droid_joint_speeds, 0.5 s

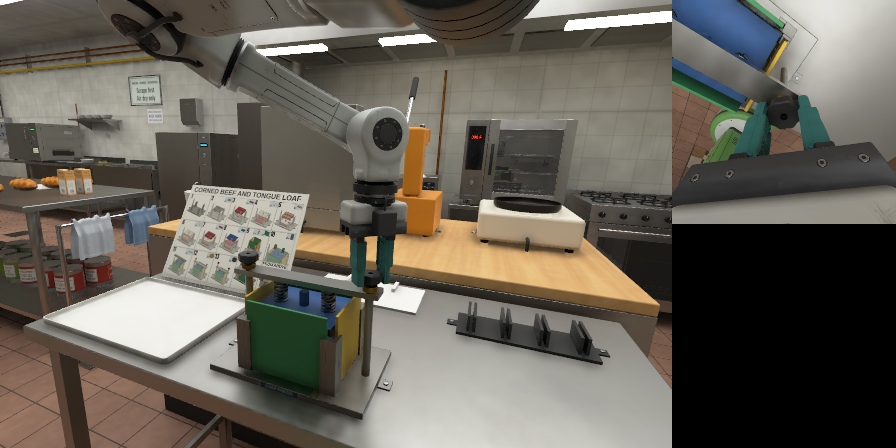R joints -98 97 119 134 -74 -65 87, 525 170 195, 0 0 -100, 83 -56 0, 35. Torso joints 591. Base. Camera 56 -87 400, 80 56 -22, 58 -82 3

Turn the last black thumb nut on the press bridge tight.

[0.00, 0.03, 0.02, 0.01, 0.01, 0.04, 1.95, 0.98, -0.001, 0.000, 0.000, 0.000]
